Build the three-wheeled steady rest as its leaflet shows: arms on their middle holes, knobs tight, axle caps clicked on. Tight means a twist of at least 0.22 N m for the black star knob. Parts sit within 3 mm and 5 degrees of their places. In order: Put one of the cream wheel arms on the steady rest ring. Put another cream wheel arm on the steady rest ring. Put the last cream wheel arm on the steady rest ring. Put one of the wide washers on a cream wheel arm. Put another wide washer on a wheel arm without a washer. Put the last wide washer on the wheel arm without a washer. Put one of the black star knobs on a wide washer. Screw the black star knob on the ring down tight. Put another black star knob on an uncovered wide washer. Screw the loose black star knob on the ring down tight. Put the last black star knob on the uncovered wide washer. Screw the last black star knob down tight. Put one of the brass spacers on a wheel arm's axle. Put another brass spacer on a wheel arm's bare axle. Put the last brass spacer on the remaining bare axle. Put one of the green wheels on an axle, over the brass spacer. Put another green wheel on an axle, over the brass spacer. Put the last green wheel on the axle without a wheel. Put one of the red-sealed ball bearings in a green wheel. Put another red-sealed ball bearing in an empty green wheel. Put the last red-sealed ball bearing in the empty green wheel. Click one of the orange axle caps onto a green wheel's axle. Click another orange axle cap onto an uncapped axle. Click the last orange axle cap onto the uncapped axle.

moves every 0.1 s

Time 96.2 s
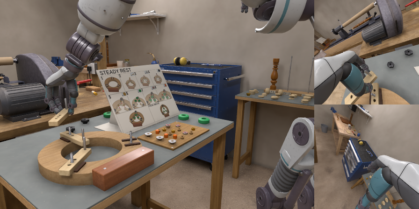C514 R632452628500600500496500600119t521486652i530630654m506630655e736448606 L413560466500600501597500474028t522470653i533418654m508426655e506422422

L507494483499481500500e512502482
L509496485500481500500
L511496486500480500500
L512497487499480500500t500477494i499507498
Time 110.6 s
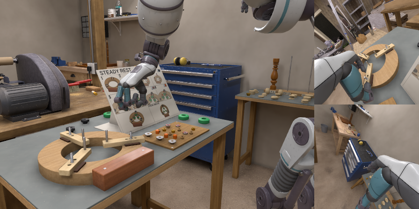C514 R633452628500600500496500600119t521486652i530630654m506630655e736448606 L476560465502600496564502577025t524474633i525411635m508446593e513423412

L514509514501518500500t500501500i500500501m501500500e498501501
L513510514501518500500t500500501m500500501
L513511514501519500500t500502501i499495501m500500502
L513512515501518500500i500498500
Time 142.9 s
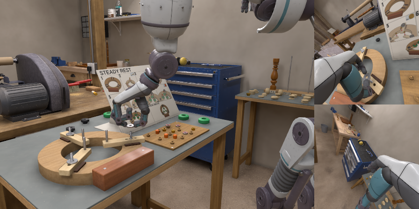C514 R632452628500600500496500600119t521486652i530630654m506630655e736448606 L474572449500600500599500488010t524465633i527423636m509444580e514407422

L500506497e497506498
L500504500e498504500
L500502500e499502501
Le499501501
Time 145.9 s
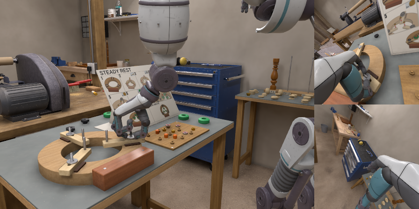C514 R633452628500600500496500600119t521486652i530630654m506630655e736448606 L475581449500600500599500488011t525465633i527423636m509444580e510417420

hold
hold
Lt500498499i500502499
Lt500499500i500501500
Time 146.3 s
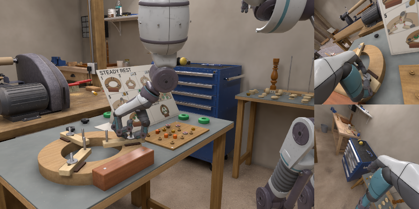C514 R633452628500600500496500600119t521486652i530630654m506630655e736448606 L475582449500600500599500488011t525465634i527423635m509444580e509417420

Lt500501500i500499500
hold
Lt500501500
Lt500502500i500498500
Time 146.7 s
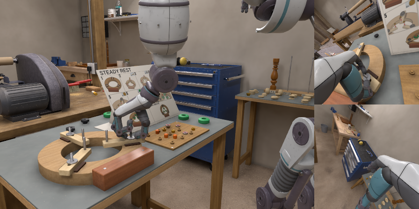C514 R633452628500600500496500600119t521486652i530630654m506630655e736448606 L475582449500600500599500488012t525466634i527422635m509444580e509417420

Lt500504500i499496500
Lt500507501i499490500m500501504
Lt499504500i498489500m500501507
Lt499501499i498490500m500501509
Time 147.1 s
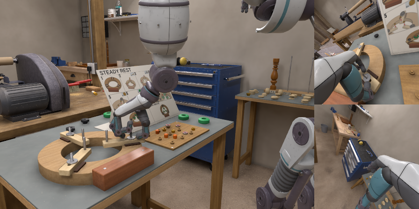C514 R633452628500600500496500600119t521486652i530630654m506630655e736448606 L475582449500600500599500488022t524472634i525413635m509446586e509417420

Lm500500507
L499498500m500500505
L499494500m500500503
L500488500i500502500
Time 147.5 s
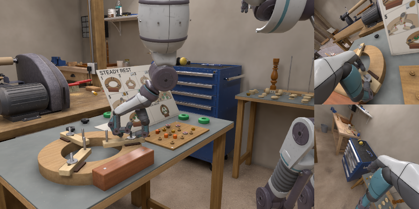C514 R632452628500600500496500600119t521486652i530630654m506630655e736448606 L474580449500600500599500488023t524471633i525409635m509446592e510416420

L501483500i500504500m500500501
L501478500e509479504
L500476500i500503500e511476505
L500479501e512480502
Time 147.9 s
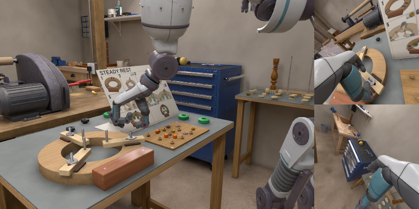C514 R633452628500600500496500600119t521486652i530630654m506630655e736448606 L475571449500600500599500488021t524471633i525413635m509446593e514408422

L500484500
L500491500
hold
hold
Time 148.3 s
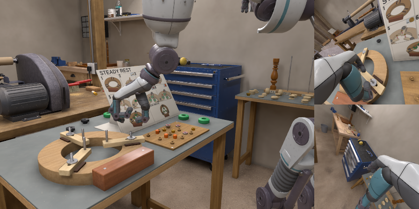C514 R633452628500600500496500600119t521486652i530630654m506630655e736448606 L475568449500600500599500488020t524471633i525413635m509446593e517404422

hold
Li500500501
Lt501502504i500495507m500500505
Lt501514516i501482517m499496525
Lt502527520i505467518m498469551
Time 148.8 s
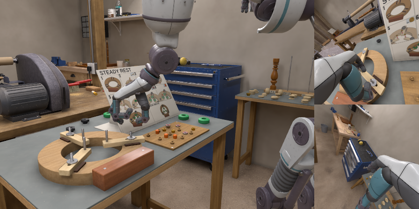C514 R633452628500600500496500600119t521486652i530630654m506630655e736448606 L475568449500600500599500488027t524474638i525407644m509446600e517404421

Lt498536514i507465510m499441553
Lt497529505i506480503m500431535
Lt497517499i504493500m503459513
Li503497500m502478501
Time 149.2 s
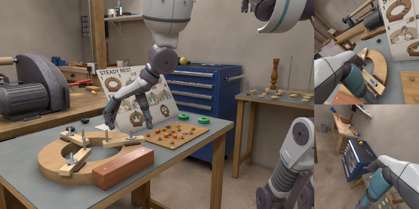C514 R633452628500600500496500600119t521486652i530630654m506630655e736448606 L475568449500600500599500488114t522511653i532373655m508379655e517404421

Lt499503499i502497499m501491499
hold
hold
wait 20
Lt500497501i500499500m500501500
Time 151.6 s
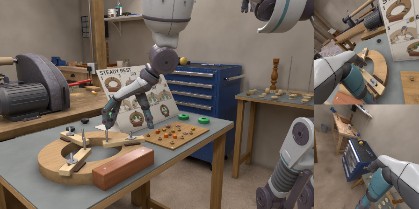C514 R633452628500600500496500600119t521486652i530630654m506630655e736448606 L475568449500600500599500488119t521514652i534373655m509370654e517404421

L499496500t500491501i500503500m500505500
L498492501t500488501i500507500m500508500
L496488502500502500500t500487501i500509500m500510500
L492486505500505500500t500488500i500510499m500511500
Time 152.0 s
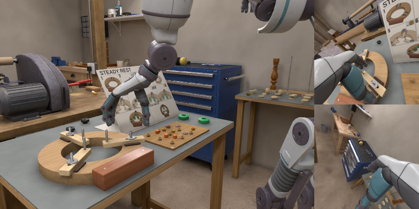C514 R633452628500600500496500600119t521486652i530630654m506630655e736448606 L473564450500600500599500486099t522500653i534381655m509379654e518401422

L484487508500508500500t500489500i500510500m500511500
L475491513500511500500t500488500i500510500m500511500
L466496517500514500500t500489500i500510500m500511500e496506499
L459500521500516500500t500488500i500511500m500511500e493513496
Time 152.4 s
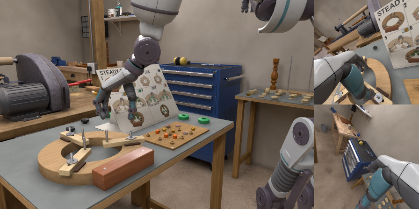C514 R633452628500600500496500600119t521486652i530630654m506630655e736448606 L464561455500600500596500471075t522488653i533393655m509392654e519400422

L453502524500517500500i500511500m500511500
L451502525501519500500t500498500i500505500m500505500
L451501526501520501500t500499500i500505500m500505500
L452501526501519501500t500502500i500501500m501500500
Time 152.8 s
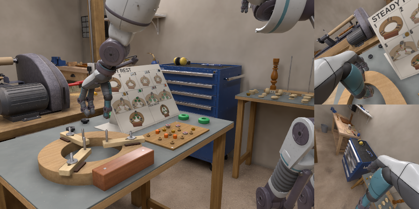C514 R633452628500600500496500600119t521486652i530630654m506630655e736448606 L442562467500600499582499443059t522481653i533403655m509402654e516413415

L452502528501519501500t500497500i500502500m500502500
L452502531501519501500t500499500i500502500m500502500
L454503534500519500500i500501500m500501500
L456505536500519500500t500495500i500503500m500503500
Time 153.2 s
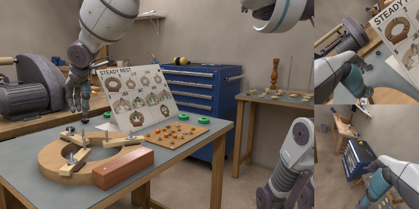C514 R633452628500600500496500600119t521486652i530630654m506630655e736448606 L422563481501600500563499422056t522480653i533404655m509403654e511435410

L459509539500518501500t499500500i501500500m500499500
L463512540501517501500t500497500i500502500m500502500
L470518537500515501500t500501500i500499500m500501500
L477524531500511501500t500501500m500501500
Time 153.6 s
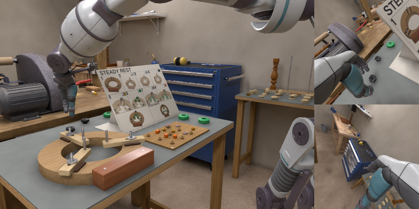C514 R632452628500600500496500600119t521486652i530630654m506630655e736448606 L409568495501600500544500410052t521478653i534406655m509405654e500457419

L485526522500506501500e485532522
L492524513500503501500
L497519505
L499513502
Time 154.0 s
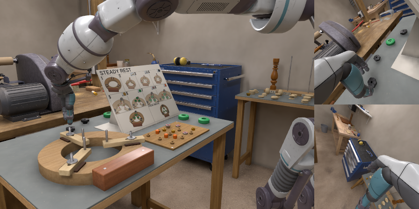C514 R632452628500600500496500600119t521486652i530630654m506630655e736448606 L404579502500600500539500408054t521479653i534405655m509405654e495468427

L500508500
L500504500
hold
L500501500
hold
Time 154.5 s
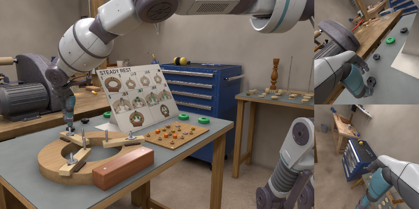C514 R633452628500600500496500600119t521486652i530630654m506630655e736448606 L404581502500600500539500408054t521479653i534405655m509405654e495469427

hold
hold
L502505499
L503510499
L502513499
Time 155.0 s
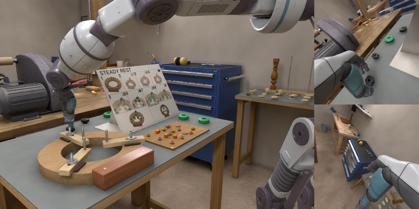C514 R633452628500600500496500600119t521486652i530630654m506630655e736448606 L405583502500600500539500408054t521479653i534405655m509405654e495470427

L501512500
L500511500
L500509500
L500507500
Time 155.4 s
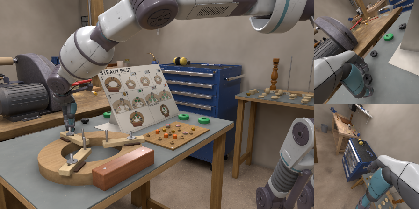C514 R632452628500600500496500600119t521486652i530630654m506630655e736448606 L405588502500600500539500408054t521479653i534405655m509405654e494473428

L500505500
L500503500
L500502499
hold
Lt500497500i500503500m500503500
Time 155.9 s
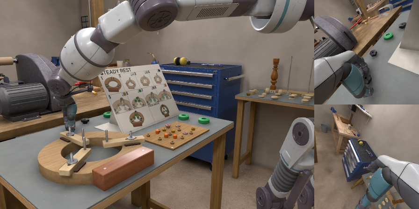C514 R633452628500600500496500600119t521486652i530630654m506630655e736448606 L405589502500600500539500408054t521479653i534405655m509405654e494475429

Lt500495500i500505500m500504500
Lm500504500
Lt500496500i500505500m500504500
Lt500496500i500505500m500504500
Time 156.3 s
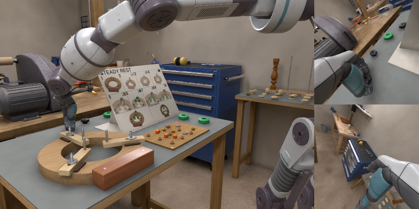C514 R633452628500600500496500600119t521486652i530630654m506630655e736448606 L405589502500600500539500408045t521475653i534409655m509409654e494474429

Li500505500m500504500
Lt500496500i500505500m500504500
Lt500496500i500505500m500504500
Lt500496500i500505500m500504500
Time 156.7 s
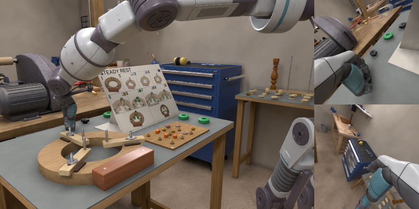C514 R633452628500600500496500600119t521486652i530630654m506630655e736448606 L405589502500600500539500408036t522471653i534415655m509414654e494474429

Lt500501500i500501500m500504500
Lt500495499i500502499m500501499
Lt501486497i499506498m500504498
Lt502476494i499510497m500508497
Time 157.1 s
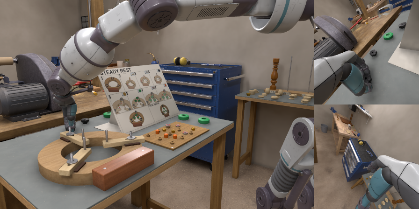C514 R633452628500600500496500600119t521486652i530630654m506630655e736448606 L405589502500600500539500408032t521469653i534417654m509415654e494474429

Lt502477494m500510497
Lt502477494i498512497m499511497
Lt502478494
hold
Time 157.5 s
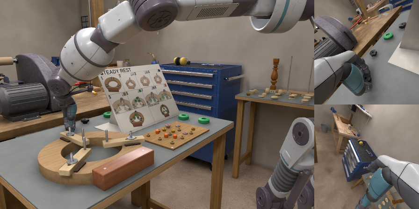C514 R633452628500600500496500600119t521486652i530630654m506630655e736448606 L405589502500600500539500408030t522468653i533418654m508416654e494474429

hold
L500499500
L500497500
L500494500
L500492500e501497497
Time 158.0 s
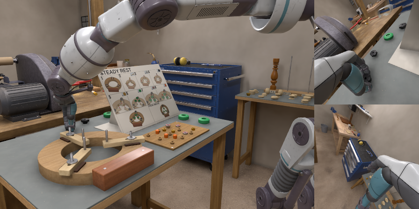C514 R632452628500600500496500600119t521486652i530630654m506630655e736448606 L405588502500600500539500408030t522468653i533418654m508416654e494473429

L500489500e502494496
L501485500e502492495
L502482494
L503479488500501500500
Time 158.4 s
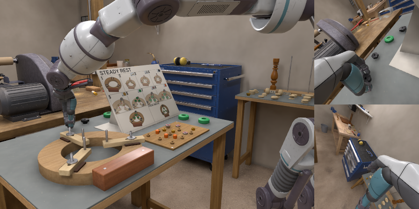C514 R632452628500600500496500600119t521486652i530630654m506630655e736448606 L405582501499600500539500408030t522468653i533418654m508416654e495470426

L507480477500504499500
L510481468500508499500
L513480461501511500500e519502472
L515478458501513500500e521502471
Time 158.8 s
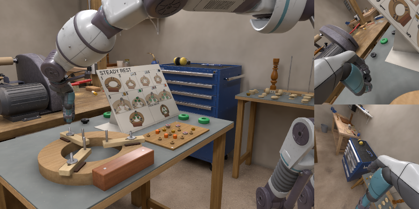C514 R633452628500600500496500600119t521486652i530630654m506630655e736448606 L408574491500600499531500405030t522468653i533418654m508416654e501467417

L516478456500513499500e521499474
L517479457500513499500e519497478
L516483460500512499500e517498481
L514487463500510499500e514499485
